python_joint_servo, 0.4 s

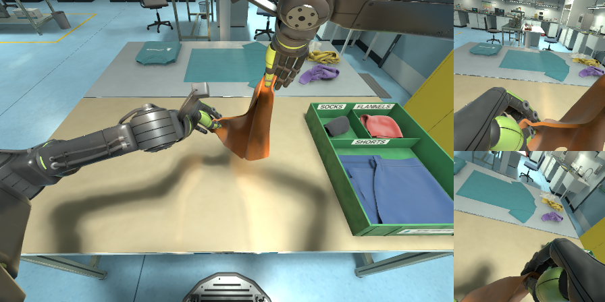R joints 123 32 -102 104 81 -82 99, 517 -95 1197, 7 17 -98, 92 -40 0, 0, tips 13 47 121, 21 55 125, 2 57 125, -12 50 122, -27 51 110. L joints 67 39 -69 126 30 -75 115, 492 23 1083, 26 -64 -72, -95 -32 -6, 0, tips 14 -47 121, 27 -52 124, 4 -57 125, -12 -50 122, -28 -52 109. Torso joints 474. Base. Head 0 50. Camera 101 0 1439, 64 0 -77, 0 -100 0
right.servo_j([2.152, 0.550, -1.788, 1.818, 1.410, -1.433, 1.732])
right.gripper.move(0.000)
right.move_thumb(0.013, 0.047, 0.121)
right.move_index(0.021, 0.055, 0.125)
right.move_middle(0.002, 0.057, 0.125)
right.move_ring(-0.012, 0.050, 0.122)
right.move_little(-0.027, 0.051, 0.110)
left.servo_j([1.167, 0.679, -1.206, 2.202, 0.519, -1.304, 2.008])
left.gripper.move(0.000)
left.move_thumb(0.014, -0.047, 0.121)
left.move_index(0.027, -0.052, 0.124)
left.move_middle(0.004, -0.057, 0.125)
left.move_ring(-0.012, -0.050, 0.122)
left.move_little(-0.028, -0.052, 0.109)
torso.move(0.474)
base.move(0.000, 0.000, 0.000)
head.move(0.001, 0.872)

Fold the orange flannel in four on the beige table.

right.servo_j([2.115, 0.616, -1.792, 1.916, 1.364, -1.371, 1.697])
right.move_thumb(0.020, 0.074, 0.106)
right.move_index(0.020, 0.035, 0.116)
right.move_middle(0.004, 0.045, 0.120)
left.servo_j([1.222, 0.719, -1.214, 2.201, 0.648, -1.310, 1.870])
left.move_thumb(0.020, -0.075, 0.105)
left.move_index(0.020, -0.038, 0.118)
left.move_middle(0.005, -0.045, 0.120)
left.move_ring(-0.012, -0.051, 0.122)
left.move_little(-0.028, -0.053, 0.109)
